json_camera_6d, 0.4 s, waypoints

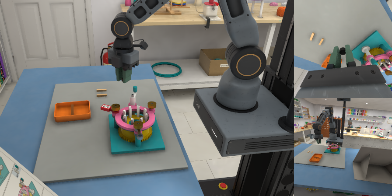R -83 -75 1000, -3 85 52, 85 30 -44, 16. Base. Camera 573, 3 -86 -52
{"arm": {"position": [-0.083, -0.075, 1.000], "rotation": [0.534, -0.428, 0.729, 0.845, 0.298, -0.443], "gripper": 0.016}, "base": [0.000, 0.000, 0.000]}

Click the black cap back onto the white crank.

{"arm": {"position": [-0.055, -0.066, 0.904], "rotation": [0.290, -0.492, 0.821, 0.957, 0.167, -0.238], "gripper": 0.000}, "base": [0.000, 0.000, 0.000]}
